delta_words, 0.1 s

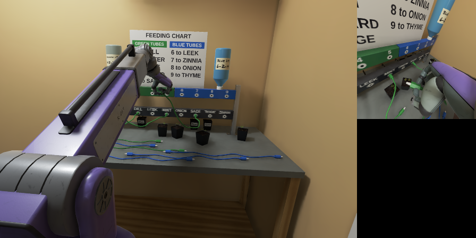R -79 153 919, -16 94 30, 93 4 37, 0, tips 16 35 106, 20 57 102, 7 31 73, -8 28 69, -16 29 61. Base. Camera 402, 1 28 96, 100 -3 0

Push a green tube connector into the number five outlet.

R right 7 down 3 away 30 tipaway 1 cw 10 tipright 2t504521483i503483487m500500500r500500497l501501502 B500500500
